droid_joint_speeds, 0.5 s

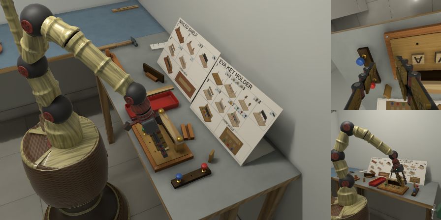R joints 48 -15 29 111 3 33 -42, 369 -368 114, 26 -25 -93, 18 96 -21, 44. Torso joints 98. Base. Camera 44 -1112 1073, 30 67 -68, 91 -42 0

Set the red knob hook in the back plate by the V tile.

[-0.06, 0.70, -0.15, -0.73, -0.03, 0.44, -0.74, 0.67, 0.000, 0.000, 0.000, 0.000]
